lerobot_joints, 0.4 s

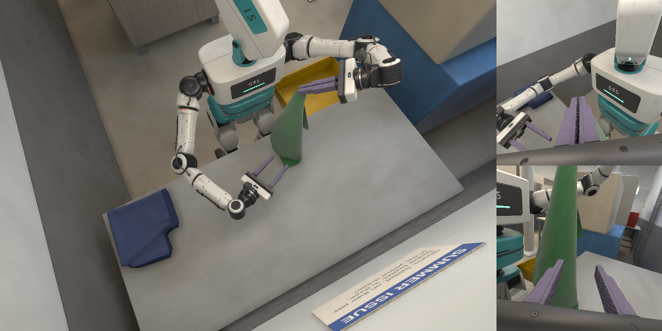R joints 68 33 -55 67 144 -90 -78, 473 -53 1108, -40 90 -18, 91 41 0, 59. L joints -63 145 105 67 165 -103 -56, 357 78 1371, -49 -73 -48, -83 56 -1, 3. Torso joints 366. Base. Camera 770 -307 2154, -31 13 -94, 44 90 -2
{"right_j1.pos": 67.8, "right_j2.pos": 33.1, "right_j3.pos": -55.1, "right_j4.pos": 67.4, "right_j5.pos": 143.6, "right_j6.pos": -90.5, "right_j7.pos": -77.9, "right_grip.pos": 46, "left_j1.pos": -62.6, "left_j2.pos": 145.3, "left_j3.pos": 104.6, "left_j4.pos": 67.0, "left_j5.pos": 164.9, "left_j6.pos": -102.9, "left_j7.pos": -56.3, "left_grip.pos": 2, "t1.pos": 366.0, "forward.pos": 0.0, "left.pos": 0.0, "turn_left.pos": 0.0}

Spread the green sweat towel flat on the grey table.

{"right_j1.pos": 65.9, "right_j2.pos": 37.6, "right_j3.pos": -53.5, "right_j4.pos": 71.6, "right_j5.pos": 143.5, "right_j6.pos": -86.3, "right_j7.pos": -76.4, "right_grip.pos": 46, "left_j1.pos": -62.1, "left_j2.pos": 137.9, "left_j3.pos": 106.1, "left_j4.pos": 73.8, "left_j5.pos": 162.7, "left_j6.pos": -93.5, "left_j7.pos": -50.0, "left_grip.pos": 0, "t1.pos": 367.0, "forward.pos": 0.0, "left.pos": 0.0, "turn_left.pos": 0.0}
